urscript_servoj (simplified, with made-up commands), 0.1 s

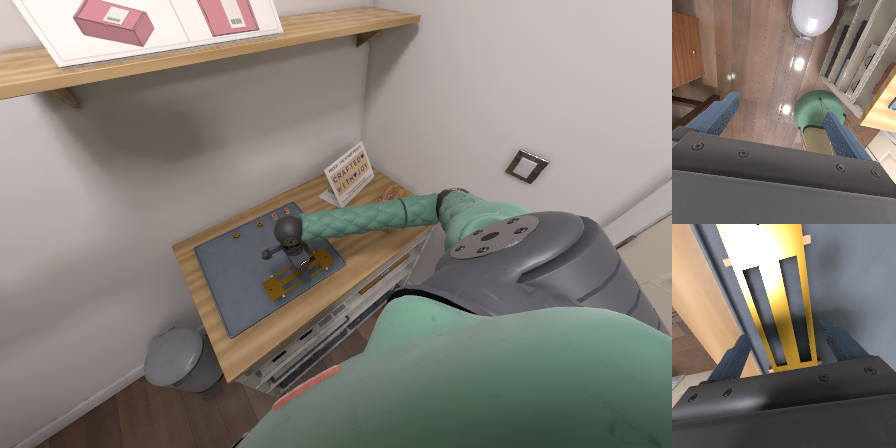R joints 33 51 -63 125 51 -91 -23, 528 -204 56, 0 -1 -100, 100 -4 0, 92. L joints -9 83 2 128 80 -89 38, 522 506 284, 0 0 -100, 0 -100 0, 110. Torso joints 828. Base. Head -38 49. Camera 120 -45 784, 51 -41 -76, -62 -78 1
right: servoj([0.5675, 0.8928, -1.0978, 2.1765, 0.8848, -1.5936, -0.4052])
right: rq_move(42)
left: servoj([-0.1502, 1.4489, 0.0392, 2.2375, 1.4034, -1.5563, 0.6572])
left: rq_move(0)
set_torso([0.828])
set_base([0.000, 0.000, 0.0000])
set_head([-0.6717, 0.8620])

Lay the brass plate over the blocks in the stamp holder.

right: servoj([0.5627, 0.8953, -1.0973, 2.1752, 0.8815, -1.5831, -0.4077])
left: servoj([-0.1501, 1.4485, 0.0388, 2.2360, 1.4034, -1.5558, 0.6560])
set_head([-0.6698, 0.8618])
